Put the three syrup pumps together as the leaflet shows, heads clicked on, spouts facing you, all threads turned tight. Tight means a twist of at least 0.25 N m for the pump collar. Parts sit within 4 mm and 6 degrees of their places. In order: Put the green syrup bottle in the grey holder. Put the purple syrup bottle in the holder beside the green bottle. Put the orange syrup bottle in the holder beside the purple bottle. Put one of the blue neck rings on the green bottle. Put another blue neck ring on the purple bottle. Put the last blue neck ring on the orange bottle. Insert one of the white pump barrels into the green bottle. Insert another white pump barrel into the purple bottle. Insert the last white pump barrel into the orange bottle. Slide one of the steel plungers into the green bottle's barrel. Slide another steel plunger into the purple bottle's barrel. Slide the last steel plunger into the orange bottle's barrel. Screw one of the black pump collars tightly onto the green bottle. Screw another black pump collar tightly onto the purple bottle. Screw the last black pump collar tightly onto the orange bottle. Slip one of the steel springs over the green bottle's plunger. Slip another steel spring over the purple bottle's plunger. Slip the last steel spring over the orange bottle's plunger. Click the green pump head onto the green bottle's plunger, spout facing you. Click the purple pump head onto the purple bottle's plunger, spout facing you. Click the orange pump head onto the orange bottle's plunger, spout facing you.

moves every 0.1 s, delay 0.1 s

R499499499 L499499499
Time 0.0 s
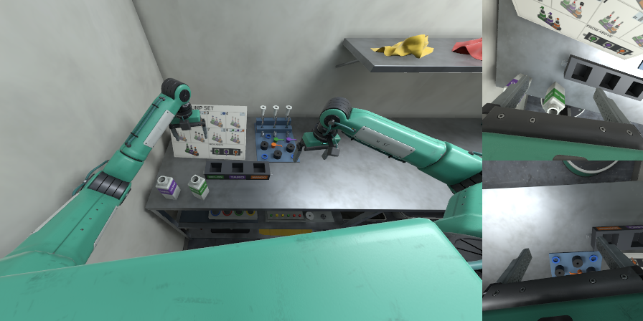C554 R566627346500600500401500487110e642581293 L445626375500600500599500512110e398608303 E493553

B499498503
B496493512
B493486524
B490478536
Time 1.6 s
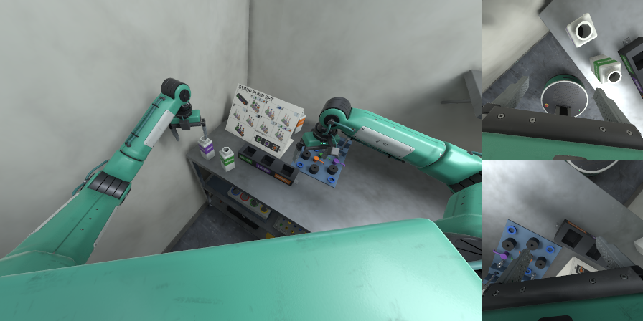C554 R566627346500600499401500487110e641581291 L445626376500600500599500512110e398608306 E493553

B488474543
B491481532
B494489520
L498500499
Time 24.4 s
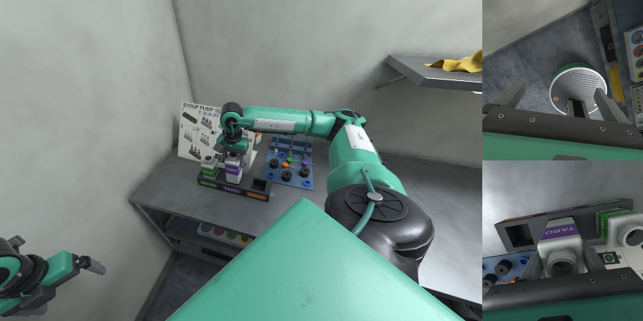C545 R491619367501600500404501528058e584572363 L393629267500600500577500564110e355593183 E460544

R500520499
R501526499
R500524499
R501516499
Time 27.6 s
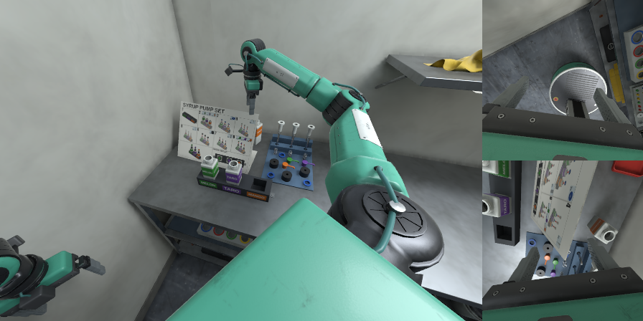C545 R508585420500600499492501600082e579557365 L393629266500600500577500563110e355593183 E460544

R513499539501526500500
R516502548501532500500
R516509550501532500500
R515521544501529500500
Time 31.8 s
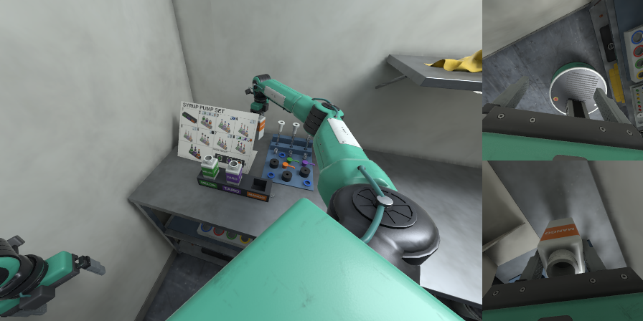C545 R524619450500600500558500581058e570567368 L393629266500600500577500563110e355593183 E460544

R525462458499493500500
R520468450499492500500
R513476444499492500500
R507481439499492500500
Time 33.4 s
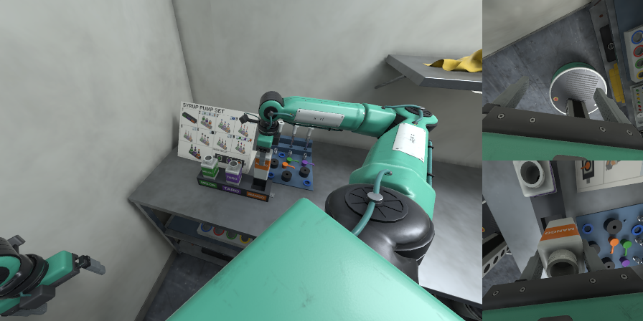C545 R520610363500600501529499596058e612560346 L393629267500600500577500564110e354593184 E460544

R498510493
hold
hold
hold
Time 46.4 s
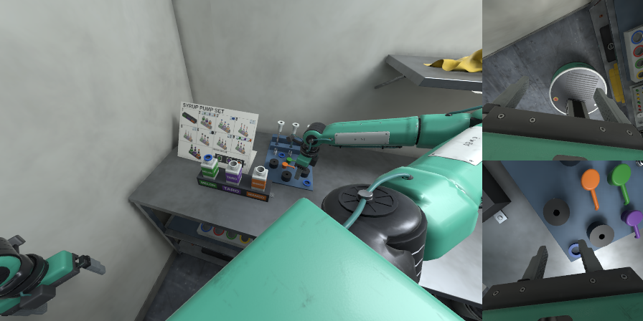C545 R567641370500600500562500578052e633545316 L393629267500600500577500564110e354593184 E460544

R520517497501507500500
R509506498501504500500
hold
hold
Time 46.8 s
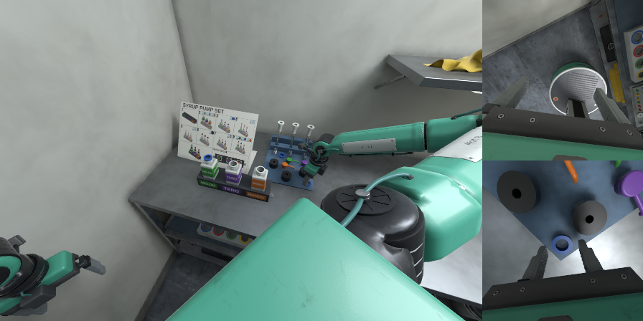C545 R577650369500600500571500570052e633543314 L393629267500600500577500564110e354593183 E460544

hold
hold
R500506499
R500512498
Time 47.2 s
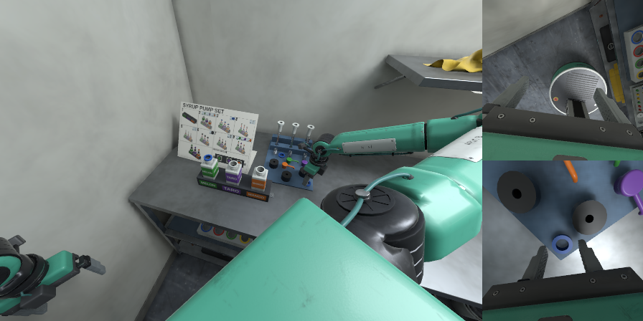C545 R577650369500600500571500570052e633543314 L393629267500600500577500564110e354593184 E460544

R500512498
R500507499
hold
hold
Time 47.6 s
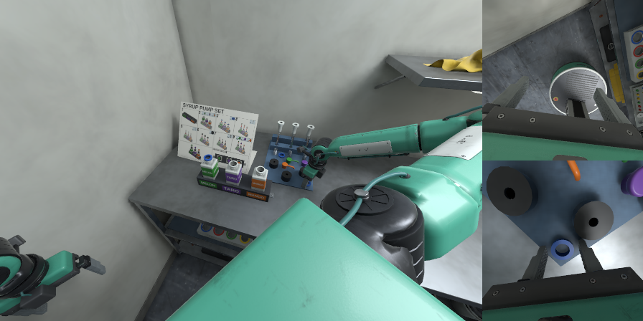C545 R577654369500600500571500570052e632544316 L393629267500600500577500564110e354593183 E460544

R500498498500500500478
hold
R500499499
hold
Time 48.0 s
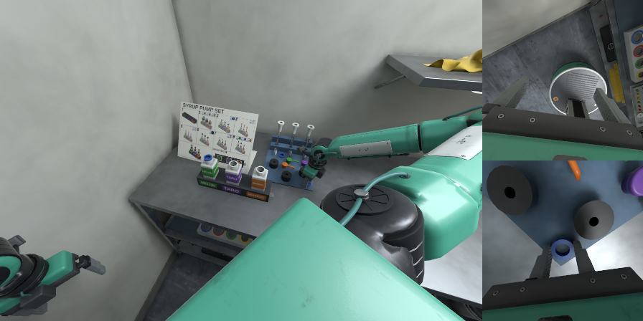C545 R577654369500600500571500570036e632544317 L393629267500600500577500564110e354593184 E460544

hold
hold
R499488499
R497475499
R490461499
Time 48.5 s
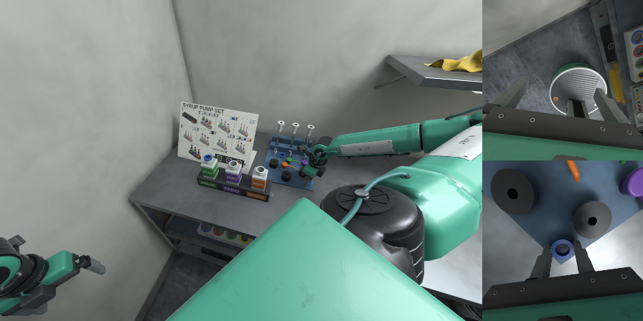C545 R577651369500600500571500570036e633543316 L393629267500600500577500564110e354593183 E460544

R481452499e505500490
R468451500500501500500
R458457501500502500500
R450464501500502500500
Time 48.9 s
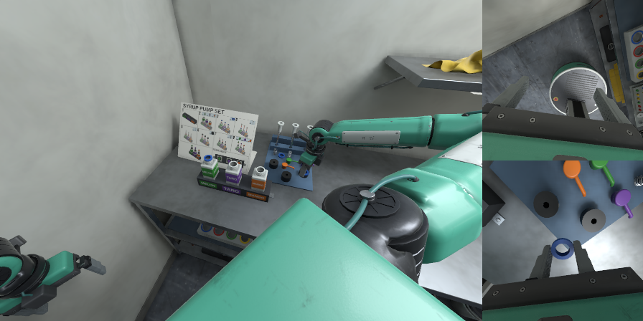C544 R567633369500600501572499569036e634543312 L393630267500600501577500564110e354593184 E460544

R446469501500502500500
R445470501500503500500
R445472501500504501500
R443475499500504501500
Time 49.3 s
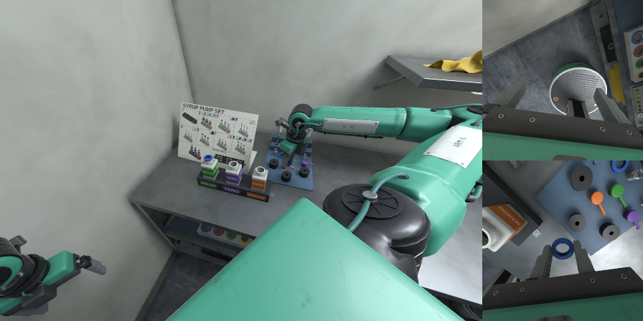C545 R545620370500600501575499566036e628550325 L393630267500600500577500564110e354593183 E460544

R442479498500504500500
R441484496500503500500
R440487495500502500500
R439489494500502501500
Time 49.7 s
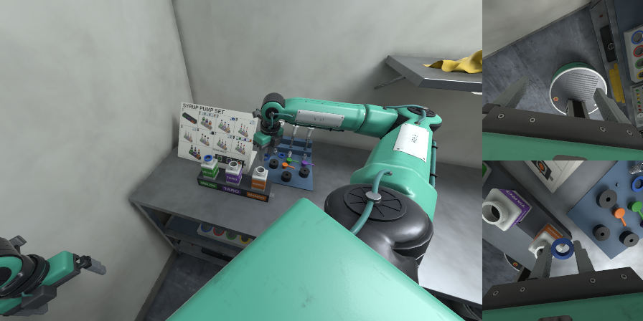C545 R520612369500600501578500562036e613560344 L393630267500600500577500564110e355593183 E460544

R441492494e445514537
R447499493500501500500
R456506494501501500500
R473514496
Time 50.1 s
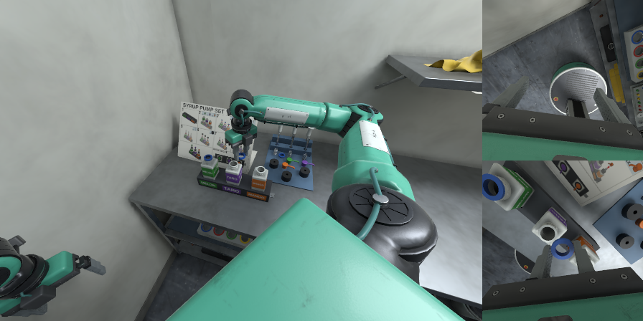C545 R496609367500600500579500561036e591566360 L393629267500600500577500563110e355593183 E460544

R488516498
R497510499
R500503499
hold
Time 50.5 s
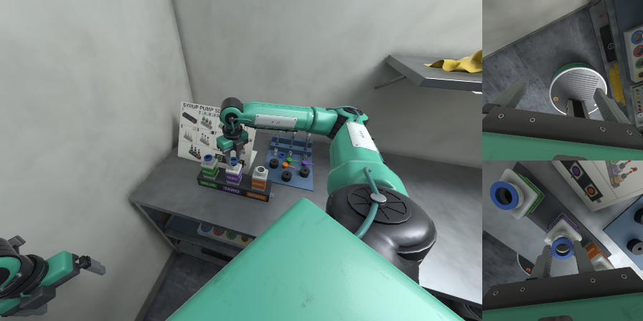C545 R490615367499600501580500560036e584569363 L393629266500600500577500563110e355593183 E460544

hold
R501503499499500500500
R501506498
R501508498
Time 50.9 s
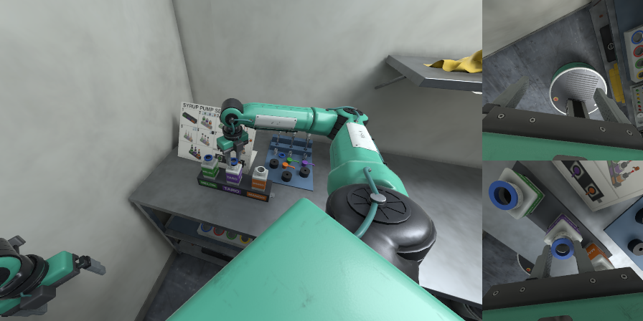C545 R491616367500600500580500560036e584570363 L393629267500600500577500564110e355593183 E460544

R501506499500500499500
R501503499
hold
hold
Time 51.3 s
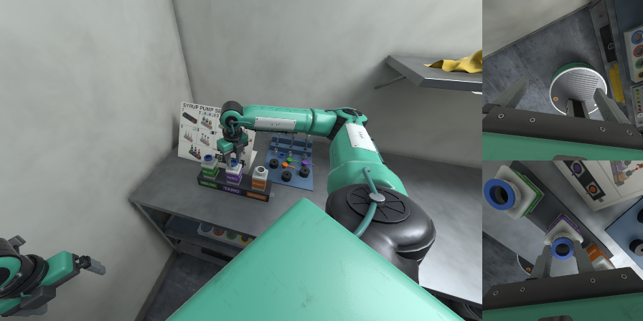C545 R491617367500600500580500560036e584570363 L393629267500600501577500564110e355593183 E460544

R501503500
hold
R501502500
R501501500
R501502500
R501503500
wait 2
R502502501
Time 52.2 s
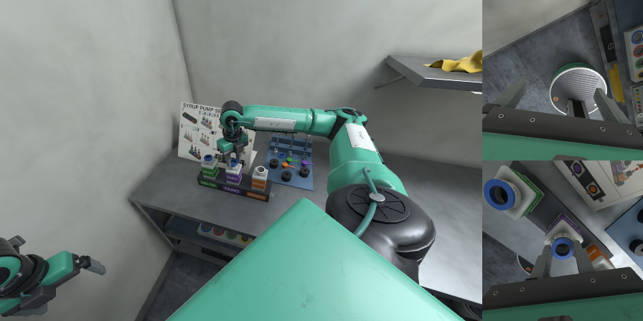C545 R490617367500600500580500561036e584570363 L393629267500600501577500564110e355593184 E460544

R502501501
hold
R501501499
hold
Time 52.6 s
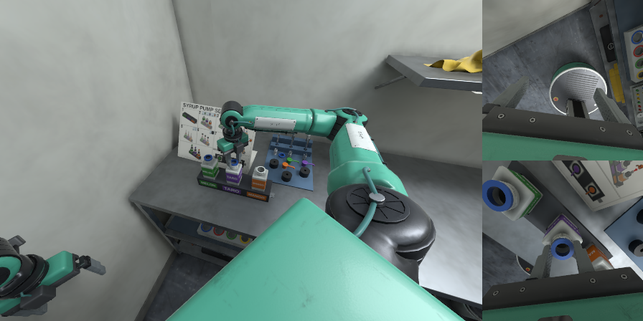C545 R491618367500600500580500561036e584570363 L393629267500600500577500563110e355593183 E460544

hold
hold
R500499499500500500500
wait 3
R501499499500500500516
hold
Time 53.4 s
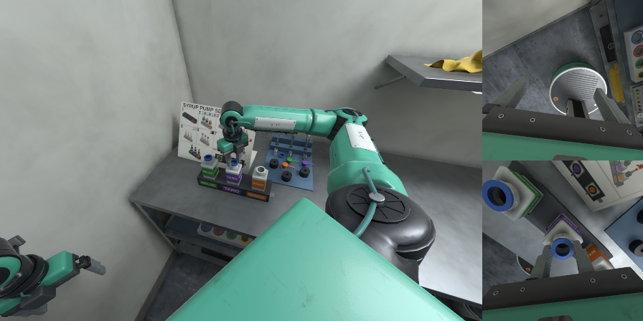C545 R491618367500600500580500560036e584571363 L393629267500600500577500564110e355593183 E460544

hold
hold
hold
R501493500
R503485501
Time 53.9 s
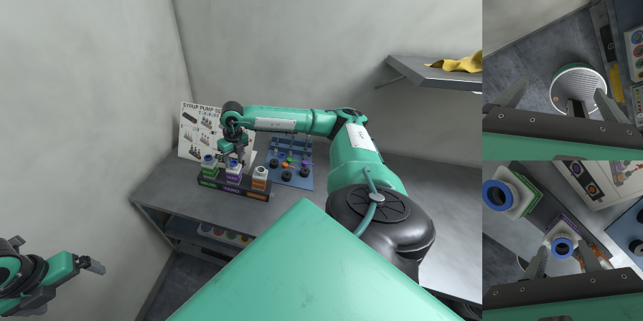C545 R491618367500600500580500560052e584570363 L393629267500600500577500564110e355593183 E460544

R513481508
R526482518
R540487528
R548493535500500500496
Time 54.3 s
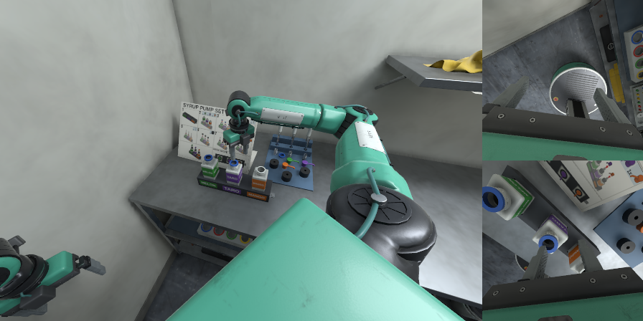C545 R498611373500600500580500560052e589568361 L393629267500600500577500564110e355593183 E460544

R552499538
R553503538501500500495
R552508538
R551513538
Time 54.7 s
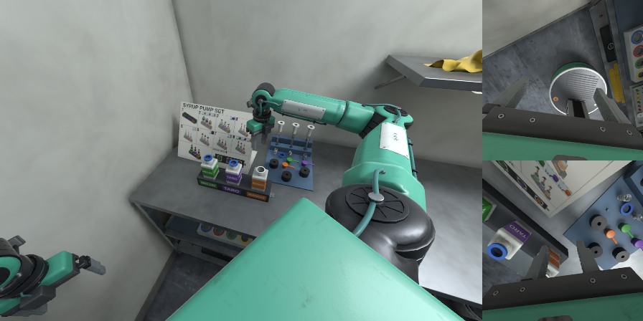C545 R520611389500600500580500560046e604563352 L393629267500600500577500564110e355593183 E460544

R550516537
R551518537
R548523535
R544531532
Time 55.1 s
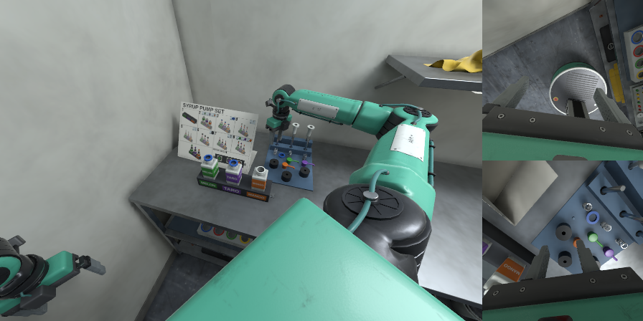C545 R542619405500600500580500560046e613560345 L393629267500600500577500564110e354593183 E460544

R536541526
R526549519
R514546511
R505535504
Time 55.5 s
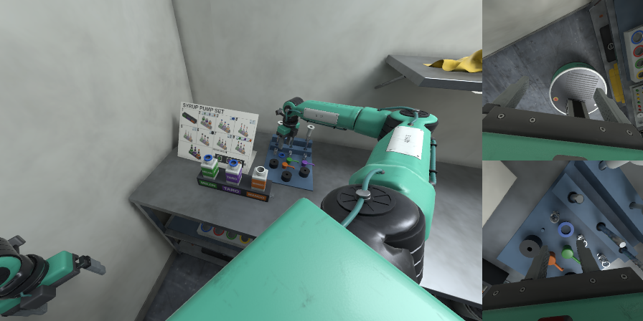C545 R556637416500600500580500560046e613562344 L393629267500600500577500564110e354593183 E460544

R501519500
R499506498
hold
hold
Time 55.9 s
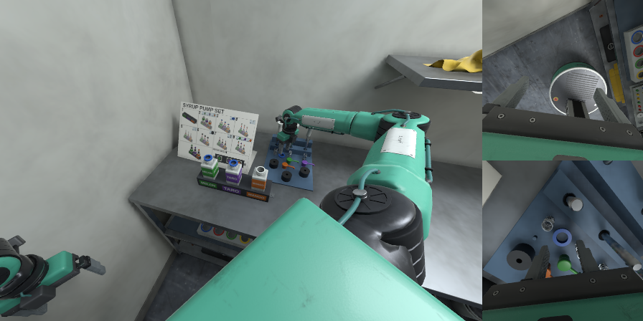C545 R556645417500600500580500560046e612564345 L393629267500600500577500564110e354593183 E460544

R500499499
hold
R500501499
R500507499
R500513499499500500500
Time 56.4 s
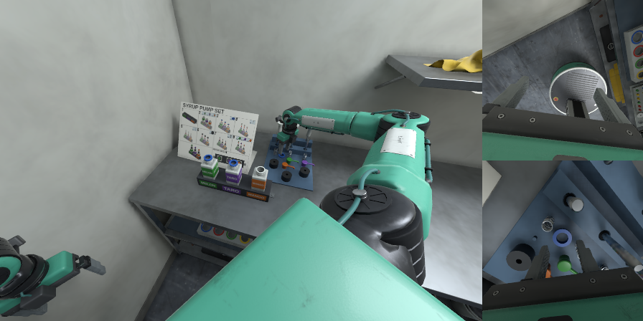C545 R557646417500600500580500560046e612564345 L393629267500600500577500564110e354593183 E460544

R500517498
R500517499e495503504
R500513499
R499508499
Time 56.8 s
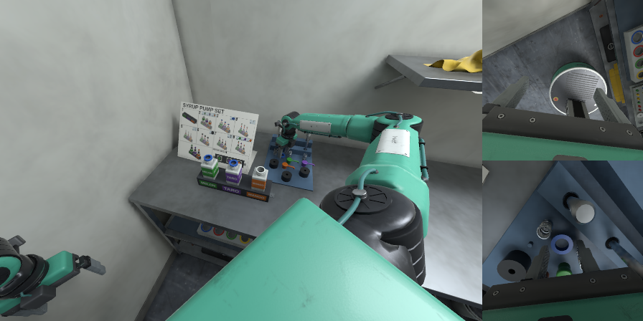C545 R557653417500600499580500560046e610566346 L393629267500600500577500564110e354593183 E460544

hold
hold
R500498499501500500485
hold
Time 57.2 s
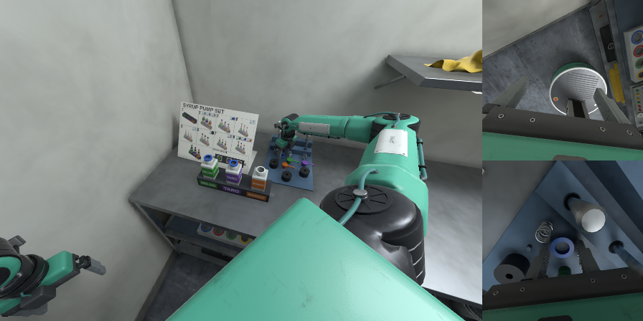C545 R556655417500600499580500560046e610566347 L393629267500600500577500564110e354593183 E460544

R500499499500500500500
hold
hold
R500498499500500500494
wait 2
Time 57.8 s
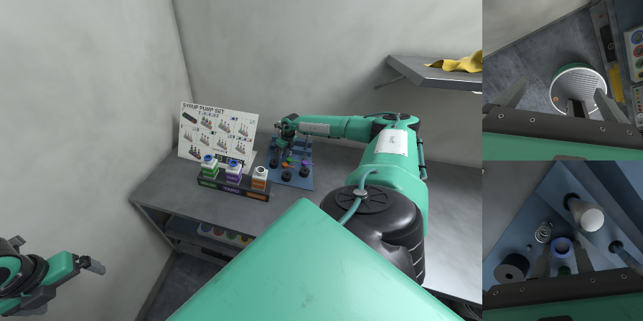C545 R557655417500600499580500560035e610566347 L393629267500600500577500564110e354593183 E460544

R500499498
hold
hold
R500499498
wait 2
R499488496
R496477492
R489465481500499500500
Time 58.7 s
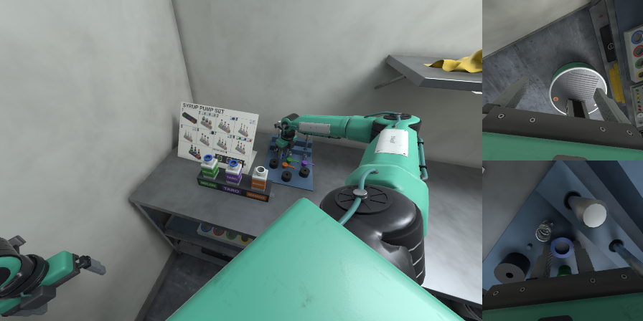C545 R556653416500600499580500560035e610566346 L393629267500600500577500564110e354593183 E460544

R481460470500498500500
R476456461
R473457457500498500500
R471458455500497500500
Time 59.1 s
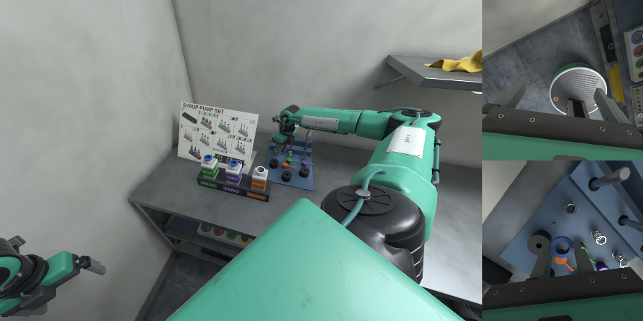C545 R550638405500600500579500562035e615560342 L393629267500600500577500564110e354593183 E460544

R471461455
R471463453499497501500
R469465451500496501500
R467471448500496500500
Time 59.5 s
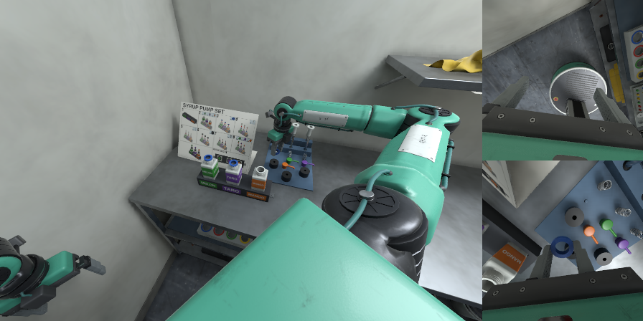C545 R538621387500600501576500565035e618557339 L393629267500600500577500564110e354593183 E460544

R466479447499497500500
R468489450499497500500
R472496456
R482505470500498500500
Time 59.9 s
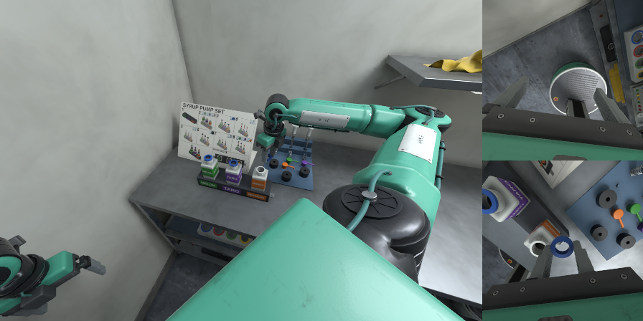C545 R524612366500600501573499569035e615559342 L393629267500600500577500564110e355593184 E460544

R491511485
R497508494
hold
hold
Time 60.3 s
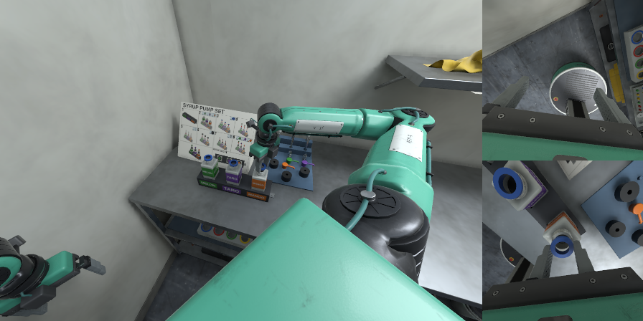C545 R519615358500600501572499570035e612561345 L393629267500600500577500563110e355593183 E460544

R500499499
hold
hold
R500500500
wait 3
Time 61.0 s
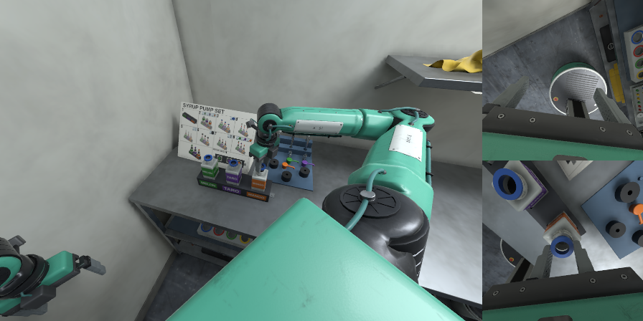C545 R519615358500600501572500570035e612561346 L393629267500600500577500564110e355593183 E460544

R501502499
R501505499
R500506499
R500506498
hold
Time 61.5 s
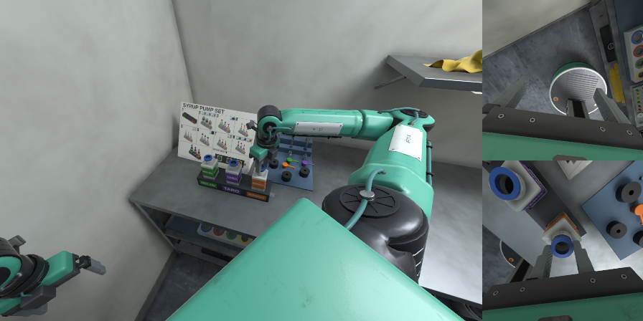C545 R519617358500600501572500570035e612562345 L393629267500600500577500564110e355593183 E460544

hold
hold
R500500499499500500511
hold
R501500499500500500500
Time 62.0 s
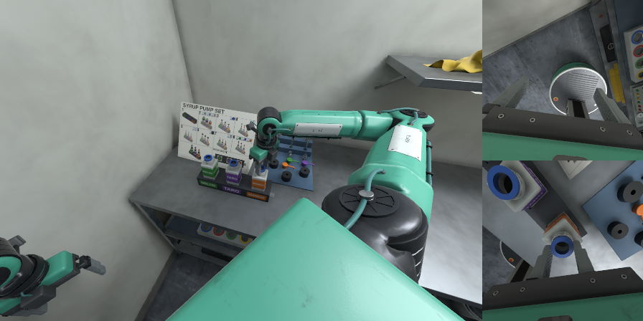C545 R519618358499600501572500570041e612562345 L393629267500600500577500564110e355593183 E460544

hold
R501493500
R501485501500499500500
R505477510498492498500
